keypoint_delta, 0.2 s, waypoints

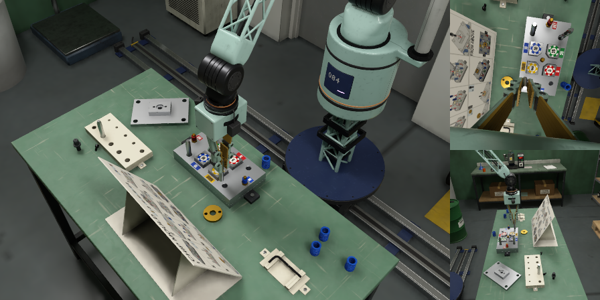R -24 1048 879, -2 100 1, 74 1 67, 15. Base. Camera 1198, -1 75 66, 100 1 0

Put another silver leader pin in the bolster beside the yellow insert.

R508510496514501508492500488 B500500500
